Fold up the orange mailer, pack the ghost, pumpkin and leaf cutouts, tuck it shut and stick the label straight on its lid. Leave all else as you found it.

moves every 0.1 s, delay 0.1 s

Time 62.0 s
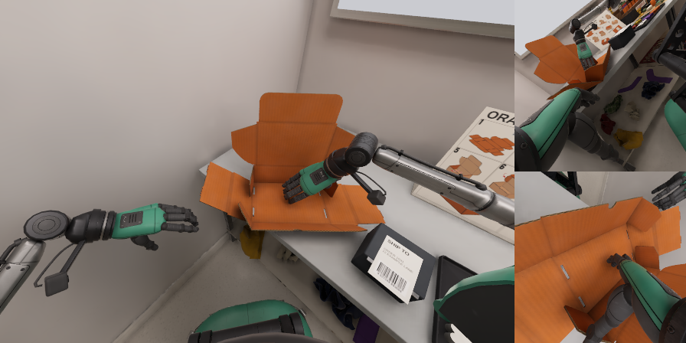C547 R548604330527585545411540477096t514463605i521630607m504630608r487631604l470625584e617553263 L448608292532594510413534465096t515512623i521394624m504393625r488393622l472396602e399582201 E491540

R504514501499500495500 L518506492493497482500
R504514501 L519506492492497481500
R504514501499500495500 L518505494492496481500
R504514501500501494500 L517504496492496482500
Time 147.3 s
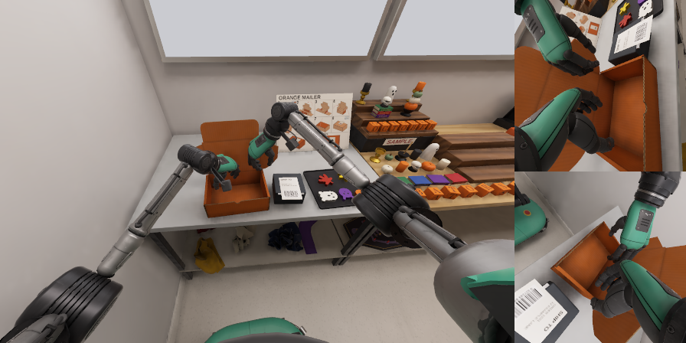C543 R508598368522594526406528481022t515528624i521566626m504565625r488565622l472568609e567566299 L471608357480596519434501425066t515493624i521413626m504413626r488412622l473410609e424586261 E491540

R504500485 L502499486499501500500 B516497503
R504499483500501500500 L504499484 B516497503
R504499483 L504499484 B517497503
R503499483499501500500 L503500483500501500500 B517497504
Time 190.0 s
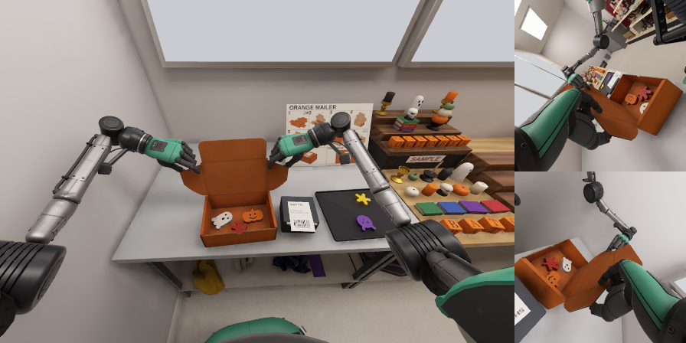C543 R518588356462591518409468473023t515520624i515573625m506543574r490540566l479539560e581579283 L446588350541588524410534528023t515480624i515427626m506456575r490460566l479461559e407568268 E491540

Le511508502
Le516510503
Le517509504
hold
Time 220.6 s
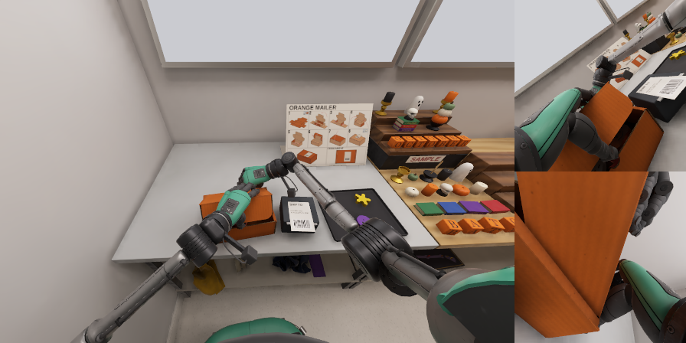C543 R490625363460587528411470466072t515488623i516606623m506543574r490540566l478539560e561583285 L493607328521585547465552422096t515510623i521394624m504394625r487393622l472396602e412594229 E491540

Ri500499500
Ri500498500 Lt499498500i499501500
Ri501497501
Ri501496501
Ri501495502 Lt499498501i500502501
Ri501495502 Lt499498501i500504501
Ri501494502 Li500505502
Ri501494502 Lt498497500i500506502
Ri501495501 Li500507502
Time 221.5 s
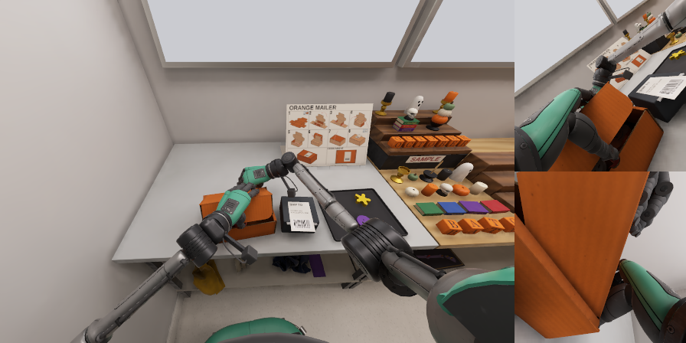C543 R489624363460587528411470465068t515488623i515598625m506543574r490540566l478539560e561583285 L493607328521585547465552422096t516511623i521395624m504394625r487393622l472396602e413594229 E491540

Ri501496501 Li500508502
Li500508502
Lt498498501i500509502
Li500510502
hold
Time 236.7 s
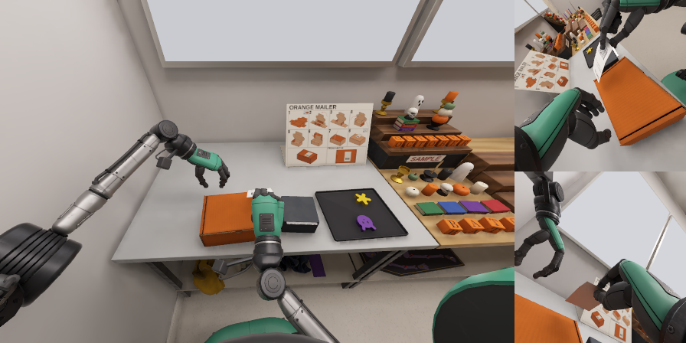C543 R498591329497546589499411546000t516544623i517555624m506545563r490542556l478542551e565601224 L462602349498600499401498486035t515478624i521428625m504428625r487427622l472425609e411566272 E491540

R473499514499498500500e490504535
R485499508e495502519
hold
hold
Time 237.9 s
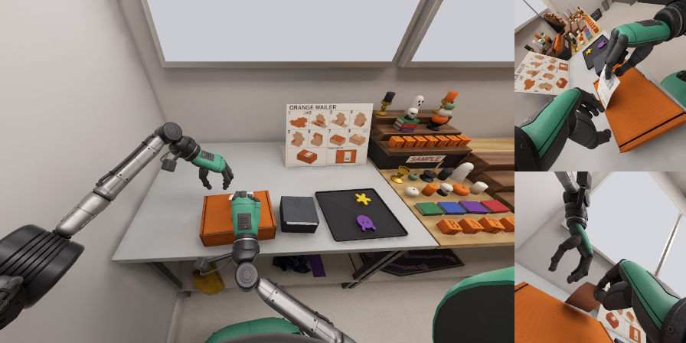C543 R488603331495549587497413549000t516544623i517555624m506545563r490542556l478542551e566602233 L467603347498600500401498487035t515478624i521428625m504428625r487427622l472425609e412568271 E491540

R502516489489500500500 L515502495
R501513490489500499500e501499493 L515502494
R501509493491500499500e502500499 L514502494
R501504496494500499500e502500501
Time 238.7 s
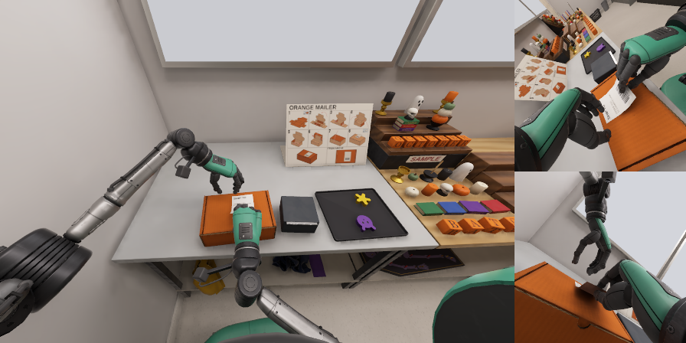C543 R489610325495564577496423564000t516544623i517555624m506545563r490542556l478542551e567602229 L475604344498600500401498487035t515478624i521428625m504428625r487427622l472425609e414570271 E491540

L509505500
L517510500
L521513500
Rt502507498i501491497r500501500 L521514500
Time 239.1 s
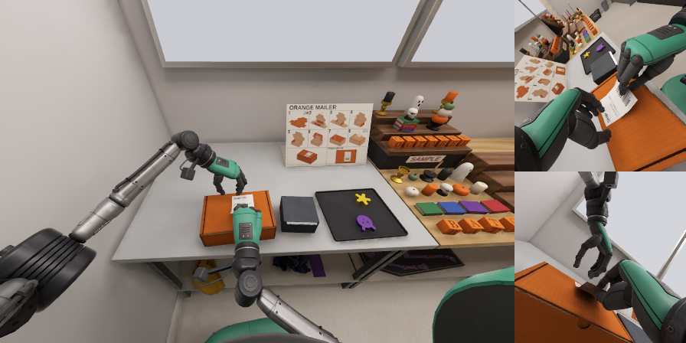C543 R489610325495564577496423564000t516544623i517555624m506545563r490542556l478542551e567602229 L479607344498600500401498487035t515478624i521428625m504428625r487427622l472425609e417571272 E491540

L520515499
L517516499501500499500
L511516500
L505515500
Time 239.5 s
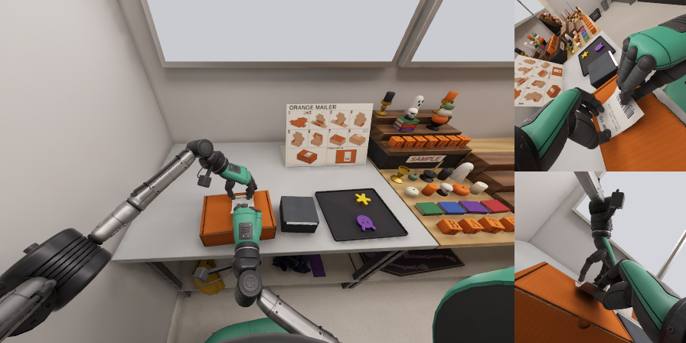C543 R489610325495564577496423564000t516543623i516554625m506545563r490543556l478542551e567602229 L487613344499600500401499487035t515478624i521428625m504428625r487427622l472425609e422573272 E491540

L501511500
L499508500
L498506500t499500500i500497501m500498501
L498505500
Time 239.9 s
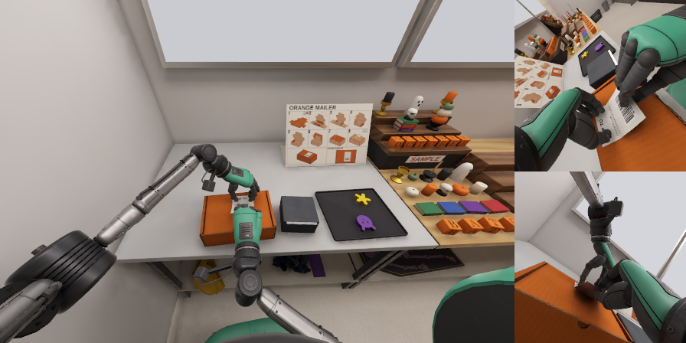C543 R489610326495564577496423564000t516543624i516554625m506545563r490543556l478542551e567602230 L488615344500600501401500487034t515479624i521430625m504429624r487427622l472425609e422574273 E491540

Li500496501
Lm500497501
Li499496501
Lm499497502
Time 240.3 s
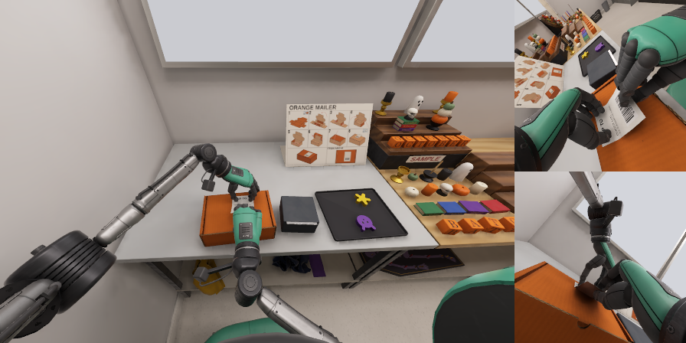C543 R489610326495564577496423564000t516543624i516554625m506545563r490543556l478542551e567602230 L488615344500600501401500487035t515479624i521429625m504429625r487427622l472425609e422574272 E491540

Rt501506498i501493498 Li499495501
Rt500502499i500498499 L499505500
Rt500499500i500501500 Lm500497501
Rt500499500i500501500 Lm500496501
Rt501498500i500502500 Li500494500
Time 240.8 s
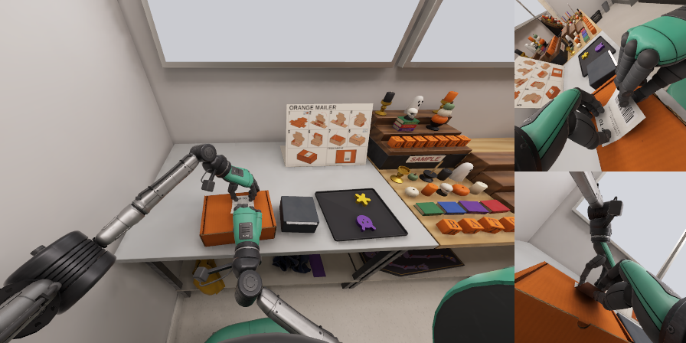C543 R489610326495564577496423564000t515541624i516555625m506545563r490543556l478542551e567602230 L488615344500600501401500487035t515479624i520429625m504429625r487427622l472425609e422574272 E491540

Rt501498500i500503500
Rt500492500i499507500m500500502r500499501l500499501 Li501494501m500496502
Rt500488500i499508500m500500504r500497503
Rt500488500m500499504r500498506l501498505 Li501497501
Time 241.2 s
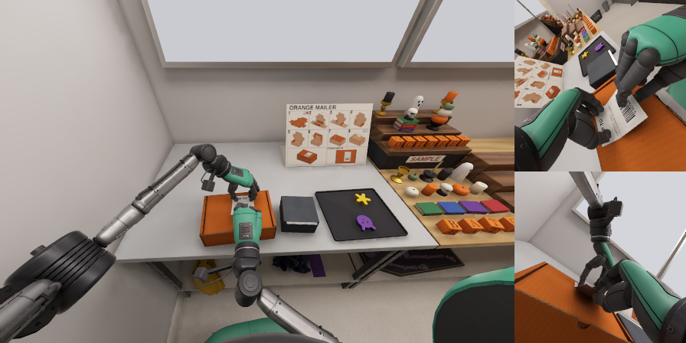C543 R489610326495564577496423564004t515534624i516561625m506545565r490541557l478541551e567602230 L488615344500600501401500487036t515479624i521426625m504428625r487427622l472425609e422574272 E491540

Rt500491500m500499507r500499504l501499504
Rt500494500r500500503l501499506 Li500497500
Ri500500501m500501504r500500502 Li500498500
Rt500499500m500500502r500500502l500499504 Lm500495501
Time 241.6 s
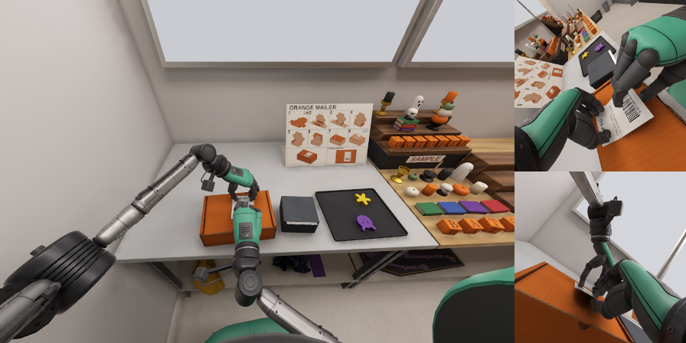C543 R489610326495564577496423564014t515525624i515565625m507544571r490540562l479539557e567602230 L488614344500600501401500487037t515479624i521426625m504428625r487427622l472425609e422574272 E491540

Rm500500502r500500502l500500502
Rt499502500r500500502 Li500499501m499495502
Rm500500502r500500502 Lt501500500
R502499492t499503500r500500502 Li500500501
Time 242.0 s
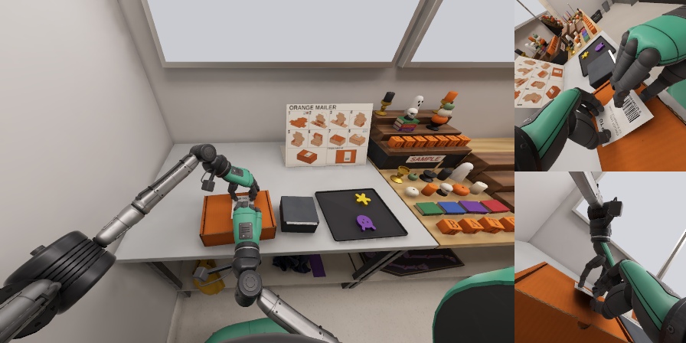C543 R489610326495564577496423564013t515526624i516564626m507544573r490540565l478539559e567602230 L488614344500600501401500487037t515479624i521426626m504427625r487427622l472425609e422574272 E491540

R504498482500499500500
R512499479500495500500t500502500 Li500501500
R521500485500490500500 Lm500496501
R527501490500486500500 Li500501499
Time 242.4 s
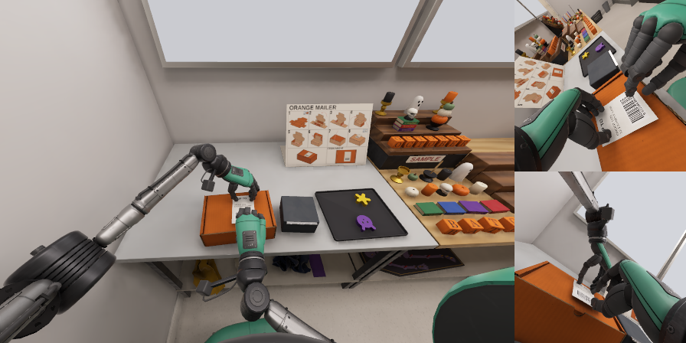C543 R494610318490564576491423563011t515528624i516564626m507544574r490540566l478539560e577599226 L488614344500600501401501487037t515479624i521426626m503427626r487427622l472425609e422574272 E491540

R529502492500484501500t500501500
R526507494500484501500 Li500501499
R522513498500486500500 Lt499500500
R515516502500490500500 Lm501496502
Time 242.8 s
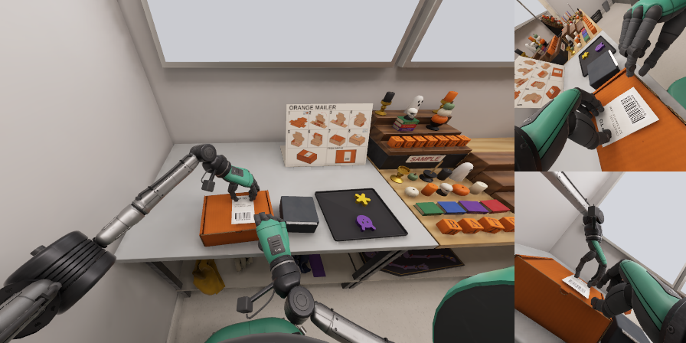C543 R503612315473564572478423560010t515529624i516564626m507544574r490540566l478539560e598589228 L488615344500600501401500487036t515479624i521427625m504428625r487427622l472425609e422574272 E491540

R508516504500494500500
R503510504
hold
R500501501
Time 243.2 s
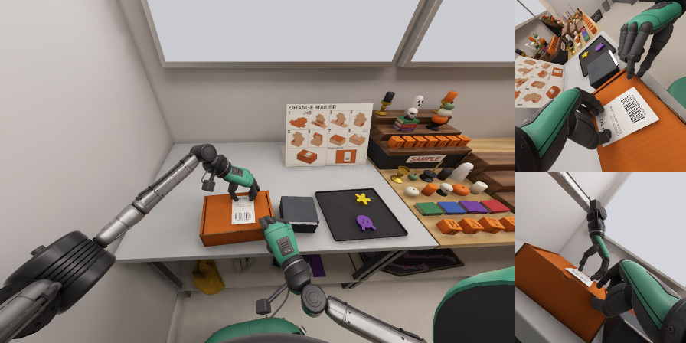C543 R506617316469564571475423559010t515529624i516564626m507544574r490540566l478539560e601586230 L488615344500600501401500487036t515479624i521427625m504427625r487427622l472425609e422574272 E491540

Lm500496502
hold
L499505494
Rt501500500 L500505487
L501505481
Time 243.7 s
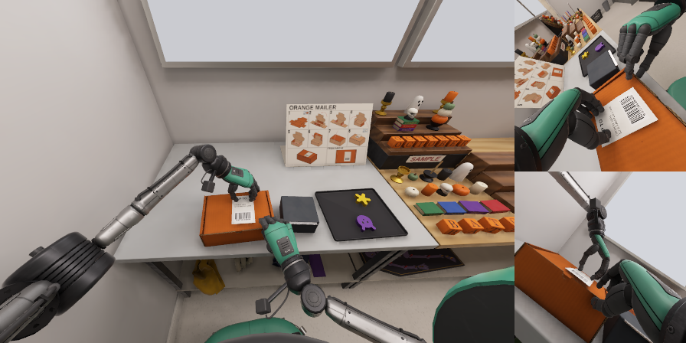C543 R506617316469564571475423559010t515529624i516564626m507544574r490540566l478539560e601586230 L488615342500600502401500487036t515479624i521427625m504427625r487427622l472425609e421575271 E491540

L501505479
L501505479
L501505479498501501500i500500501m500498502
L501505480
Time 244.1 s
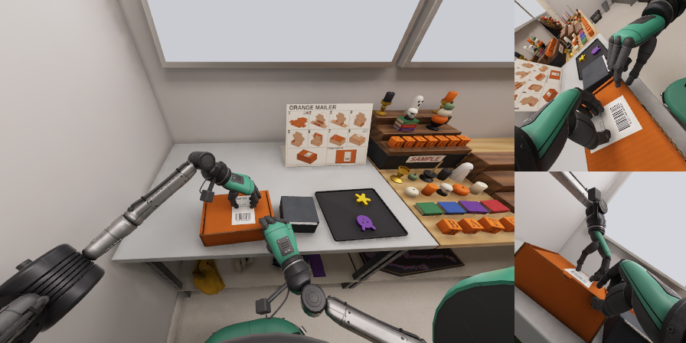C543 R506617316469564571475423559010t515529624i516564626m507544574r490540566l478539560e601586230 L489615335500600501401500487037t514479624i521427625m504426626r487427622l472425609e417577267 E491540

L501505480
L501505480t501500500m501498501
Rt499500500 L502505479
L501505482
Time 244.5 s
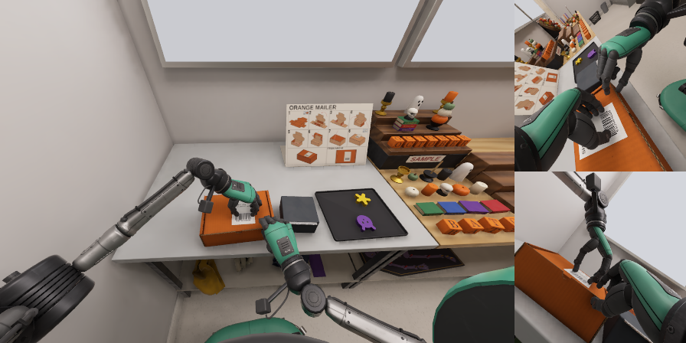C543 R506617316469564571475423559010t515529624i516564626m507544574r490540566l478539560e601586230 L490615327500600501401500487036t515479624i521428626m504428625r487427622l472425609e414579263 E491540

L501504486
L500504491
Rt500501500
hold
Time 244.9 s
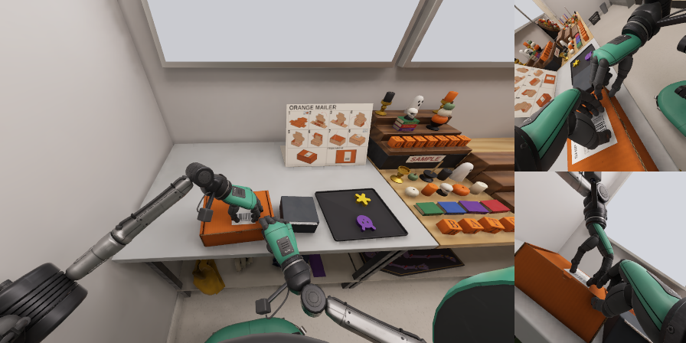C543 R506617316469564571475423559010t515529624i516564626m507544574r490540566l478539560e601586230 L490615324500600501401500487036t515479624i521428626m504427625r487427622l472425609e413580261 E491540

Li500500499
hold
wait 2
L499504499499500500500i500500501
L499504498499500499500
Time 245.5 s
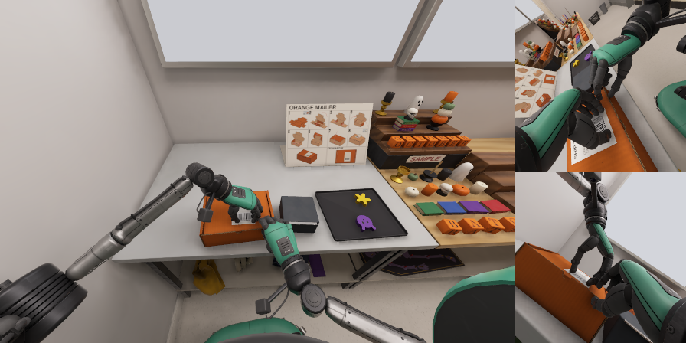C543 R506617316469564571475423559009t515530624i516564626m507544574r490540566l478539560e601586230 L490615324500600501401500488036t515479624i521428625m504428625r487427622l472425609e413580261 E491540

L499504497499500499500
hold
L499505503
L498505511m500498501
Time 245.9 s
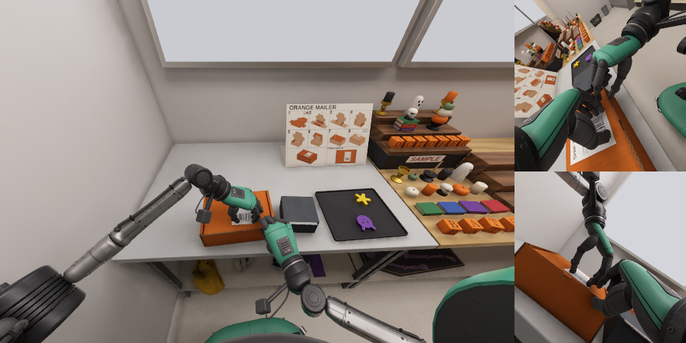C543 R506617316470564571475423559010t515529624i516564626m507544574r490540566l478539560e601586230 L490615323501600501401502487036t514479624i521428626m504427626r487427622l472425609e413580260 E491540

L497505518
Rt500499500 L496505522
Rt500499500 L496505523
L496505523t497500501m499497501
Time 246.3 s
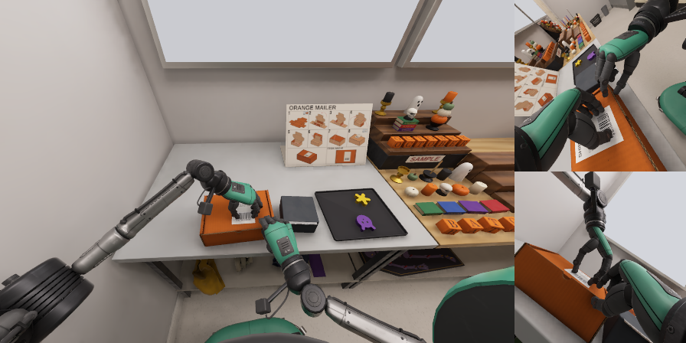C543 R506617316470564571475423559009t515529624i516564626m507544574r490540566l478539560e601586230 L490615330502600500401502488036t517478624i521428626m505428625r487427622l472425609e416579265 E491540

R500500501 L496505522
L496505522t496501501
L496505522t495502500
L496505522t494502500
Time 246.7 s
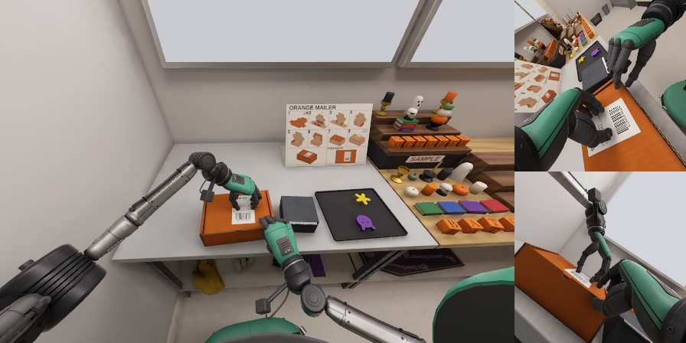C542 R506616317470564571475423559010t515529624i516564626m507544574r490540566l478539560e601586230 L489615338501600500401501487035t518477625i521428626m504426626r487427622l472425609e420576270 E491540

L496505520
L496505516t494502500m499499501
L497505510
Lt494502499m499500500
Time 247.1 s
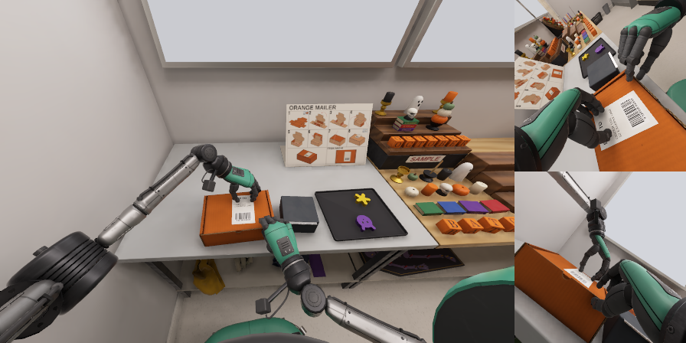C543 R506617316470564571475423559010t515529624i516564626m507544574r490540566l478539560e601586230 L489614345501600500401501488036t516478625i521428626m504427626r487427622l472425609e423574273 E491540

hold
hold
R501497501 L497502502t496503500i500499500m500499501r500499500l500499500
R510482502503500500500t500495500i499506500 L495487501t497509500i500493500m500492501r500494500l500494500
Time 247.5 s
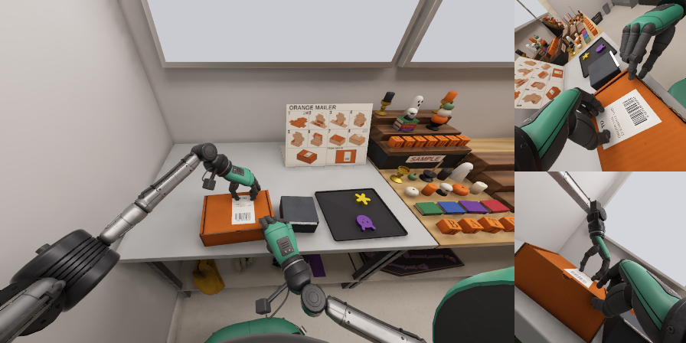C543 R506616316469564571475423559010t515529624i516564626m507544574r490540566l478539560e601586230 L489615345502600500401502488036t513479624i521428626m503427625r487427622l472425609e423574273 E491540

R522466504506500501500t500490500i499510500 L493469500t499516500i500486499m500485500r500488500l500488500
R535466510508500501500 L488457500t503511500i500489499m501489499
R544475515508500501500 L481458501t504505500m501495499
R548485520507500501500 L476460504t503499500i500499500m500501500
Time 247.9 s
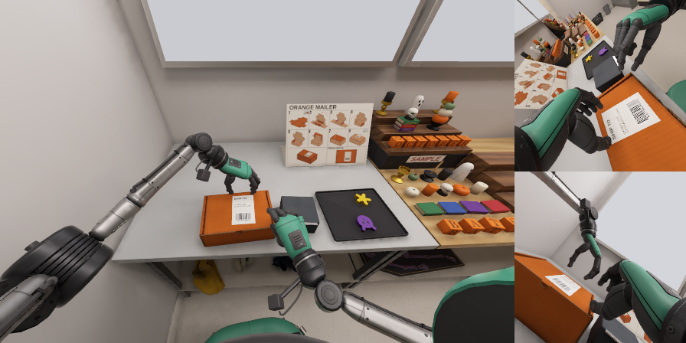C543 R516605319469558576476418552023t515520624i515573626m507544574r490540566l478539560e613574232 L485602345501600500401501487062t512492624i521416625m504414625r487416622l472413609e419569274 E491540

R548490522506500501500e527457519 L474462505t502499500
R540494519505500500500 L474462506m500501500
R530496514504500500500 L474463505
R516498507 L479470504
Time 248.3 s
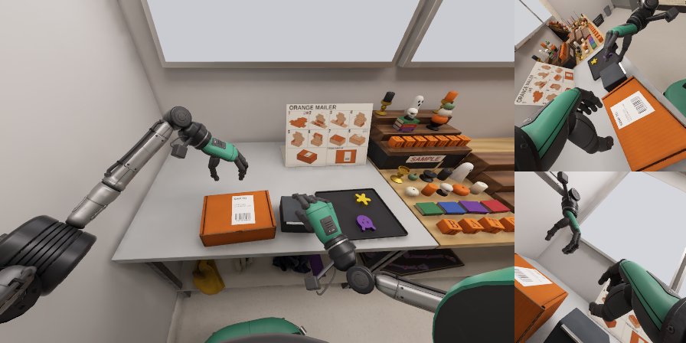C543 R534600327468551580476414546025t515519624i515574626m507544574r490540566l478539560e621559239 L474586347502600500401502488061t515491624i521415625m504416625r487415622l472413609e415563276 E491540

L484478502
R501500500 L492488501500500501500
hold
hold
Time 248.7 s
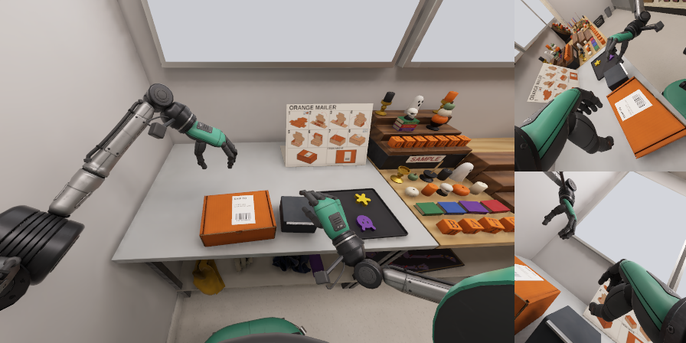C543 R537600328468550580477414545025t515519624i515574626m507544574r490540566l478539560e622558239 L469578348501600501401501488061t515491624i521415625m504416625r487415622l472413609e413560277 E491540

hold
hold
hold
R499500500
hold
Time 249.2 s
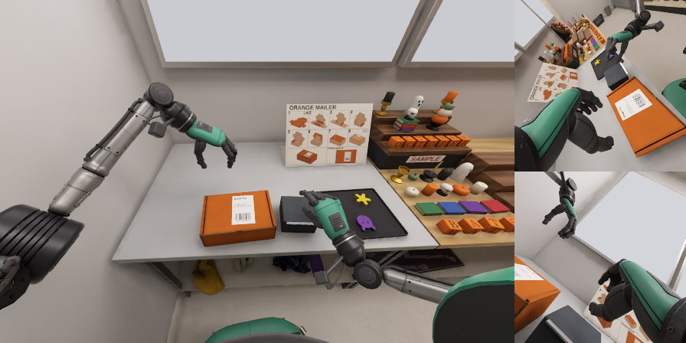C543 R537600328468550580477414545025t515519624i515574626m507544574r490540566l478539560e622558239 L469578348501600500401501488061t515491624i521415625m504416625r487415622l472413609e413560277 E491540

hold
hold
hold
hold
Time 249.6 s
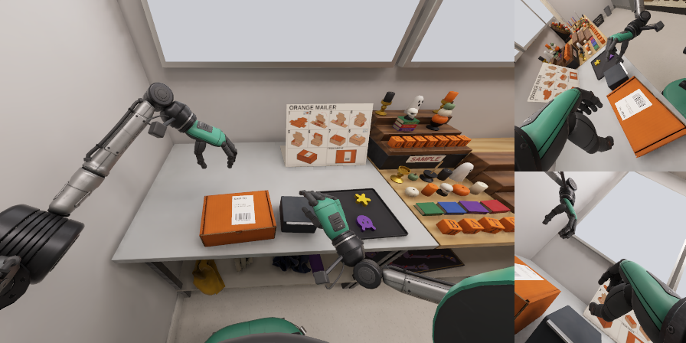C543 R537600328468550580477414545025t515519624i515574626m507544574r490540566l478539560e622558239 L469578348501600500401501488061t515491624i521415625m504416625r487415622l472413609e413560277 E491540

hold
hold
hold
hold
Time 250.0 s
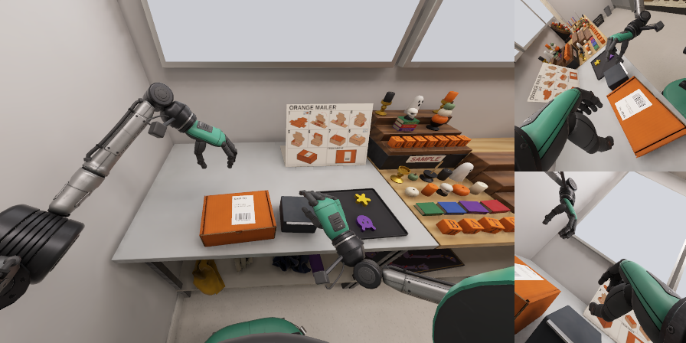C543 R537600328468550580477414545025t515519624i515574626m507544574r490540566l478539560e622558239 L469578348501600500401501488061t515491624i521415625m504416625r487415622l472413609e413560277 E491540

done
